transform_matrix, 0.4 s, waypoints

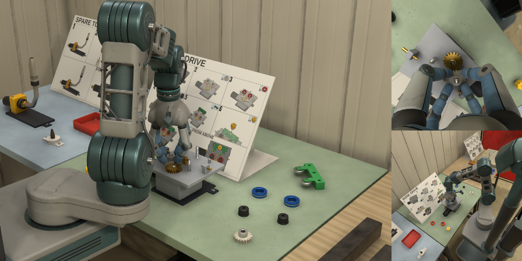R 404 19 937, 1 0 -100, -6 100 0, 32, tips 0 -25 157, 26 0 157, 0 26 157, -25 0 157. Base. Camera -474 -1022 1631, 62 66 -42, 73 -68 -1
matrix: -0.998 -0.057 0.007 0.404 -0.057 0.998 -0.002 0.019 -0.007 -0.002 -1.000 0.937; gripper: 0.032; thumb: 0.000 -0.025 0.157; index: 0.026 0.000 0.157; middle: 0.000 0.026 0.157; ring: -0.025 0.000 0.157
base: 0.000 0.000 0.000

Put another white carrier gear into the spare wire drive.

matrix: -0.998 -0.057 0.001 0.404 -0.057 0.998 0.009 0.019 -0.002 0.009 -1.000 0.949; gripper: 0.037; thumb: 0.000 -0.029 0.157; index: 0.029 0.000 0.157; middle: 0.000 0.029 0.157; ring: -0.029 0.000 0.157
